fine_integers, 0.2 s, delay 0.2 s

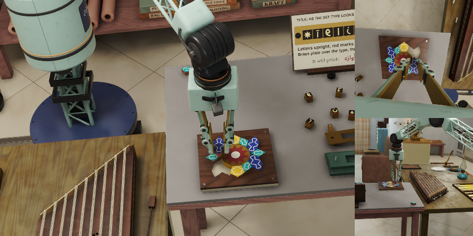R 603 -846 81, 0 1 -100, -100 8 0, 28. Camera 600 -1916 1257, -6 71 -70, 99 -2 -11
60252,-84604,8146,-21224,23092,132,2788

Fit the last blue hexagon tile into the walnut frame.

59253,-88202,6537,-18679,25286,-25,2148
